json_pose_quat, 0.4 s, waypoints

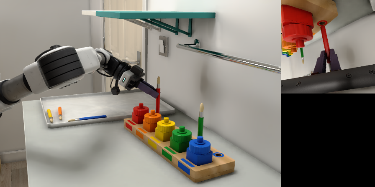R 786 -64 120, 67 -56 -48, 63 77 -2, 12. Base. Camera 355 -1025 402, 35 90 -26, 93 -36 1
{"arm": {"position": [0.786, -0.064, 0.120], "rotation": [0.477, 0.285, 0.812, -0.178], "gripper": 0.012}, "base": [0.000, 0.000, 0.000]}

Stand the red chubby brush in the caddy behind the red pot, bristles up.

{"arm": {"position": [0.786, -0.063, 0.102], "rotation": [0.477, 0.285, 0.812, -0.179], "gripper": 0.007}}
